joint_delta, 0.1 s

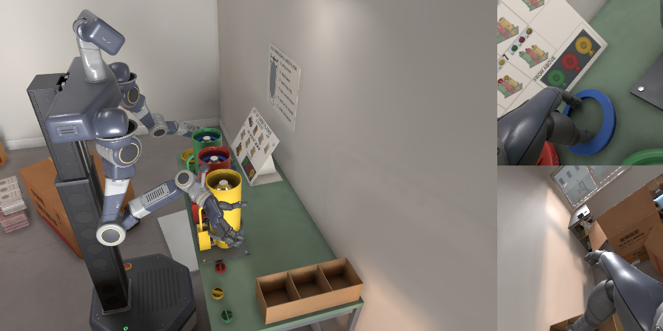R joints -34 -13 37 126 128 70 -44, 421 -411 1030, 90 -31 -31, -34 -94 -5, 96, tips 16 -26 115, 21 120 115, 4 120 116, -12 120 113, -28 116 94. L joints 50 40 -45 22 78 -40 -80, 520 444 639, 1 0 -100, -96 29 0, 57, tips 16 -25 127, 22 -98 127, 8 -95 127, -10 -40 66, -21 -39 60. Torso joints 611. Base. Camera 218 -1157 1779, 23 79 -57, 96 -26 2

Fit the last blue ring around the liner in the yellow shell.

R500501500500499500500500t500500500i500500500m500500500l500501499 L506497496509494496510539t507568478i505465481m495458486r500500500l500500499 B500500500
